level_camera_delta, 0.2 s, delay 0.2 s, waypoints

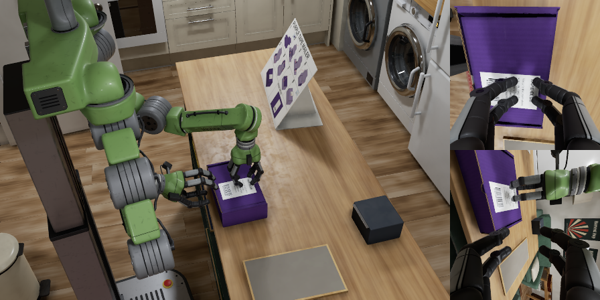R -109 1067 1044, 87 44 23, 45 -90 2, 50, tips 18 -33 147, 18 33 147, -18 33 147, -18 -33 147. L 4 1151 1171, -4 100 -1, 97 4 24, 24, tips 18 20 147, 18 -20 147, -18 -20 147, -18 20 147. Base. Camera 2112, -4 66 75, 100 5 0

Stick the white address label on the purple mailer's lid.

R499500500499499500499t500501500i500500500m500500500 L500500500500500500501t500500500i500500500m500500500r500501501 B500500500
